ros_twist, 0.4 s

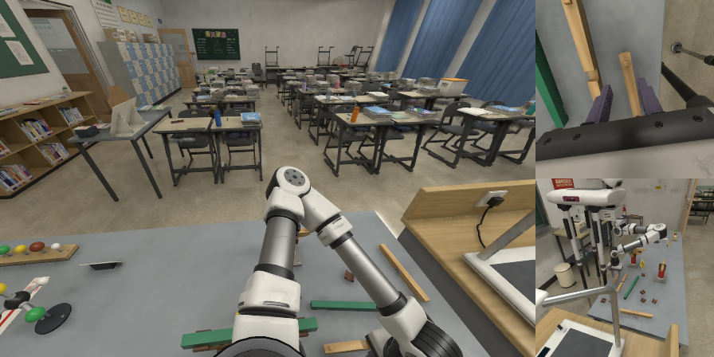R 297 -277 62, 0 0 -100, -99 -10 0, 40. Base. Camera 257 -10 682, 80 -9 -59, -11 -99 0

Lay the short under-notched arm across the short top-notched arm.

twist: {linear: {x: -0.016, y: 0.017, z: -0.036}, angular: {x: 0.00, y: 0.00, z: -0.02}}
gripper: {position: 0.040}
cmd_vel: {linear: {x: 0.000, y: 0.000}, angular: {z: 0.000}}
